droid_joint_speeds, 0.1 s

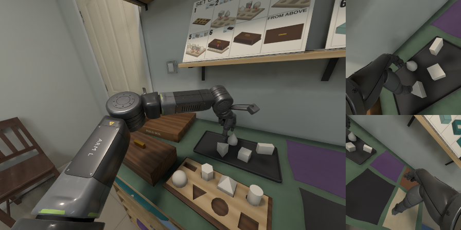R joints 140 65 -82 105 -86 100 -140, 441 -320 284, 0 0 -100, 100 0 0, 96, tips 15 -12 123, 21 106 124, 4 106 125, -13 107 122, -28 104 102. L joints 124 26 -110 77 87 -60 47, 664 119 99, 0 1 -100, -99 12 1, 66, tips 15 -6 125, 24 -87 125, 6 -87 125, -10 -40 66, -22 -39 60. Torso joints 177. Base. Head 34 17. Camera 162 52 430, 72 54 -43, 56 -82 -10

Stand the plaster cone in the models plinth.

[0.00, 0.00, 0.00, 0.00, 0.00, 0.00, 0.00, 0.00, 0.000, 0.000, 0.000, 0.000, 0.000, 0.000, 0.000, 0.000, 0.000, 0.000, 0.000, 0.000, 0.000, 0.000, 0.000, -0.23, -0.43, 0.13, -0.86, 0.11, -0.01, -0.36, 0.31, 0.000, 0.000, 0.000, 0.000, 0.000, 0.000, 0.000, 0.000, 0.000, 0.000, 0.000, 0.000, 0.000, 0.000, 0.000, 0.000, 0.000, 0.000, 0.00, 0.00, 0.00]
